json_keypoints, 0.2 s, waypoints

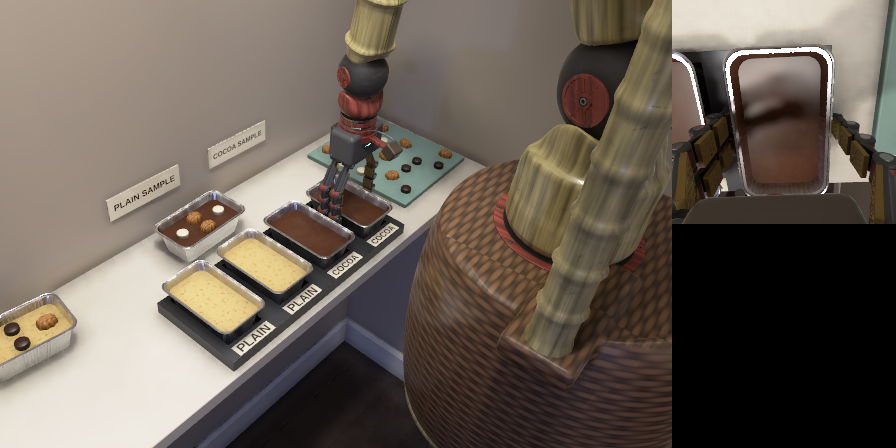R 451 -125 40, 0 0 -100, -1 -100 0, 97. Base. Camera -101 669 796, 45 -62 -64, -77 -63 7
{"arm": {"points": [450.3, -124.7, 160.0, 451.1, -66.1, 40.0, 450.4, -183.2, 40.0]}, "base": [0.0, 0.0, 0.000]}

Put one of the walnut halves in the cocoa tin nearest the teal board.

{"arm": {"points": [450.1, -124.6, 162.8, 451.0, -66.0, 42.8, 450.4, -183.1, 42.8]}, "base": [0.1, -0.1, 0.000]}
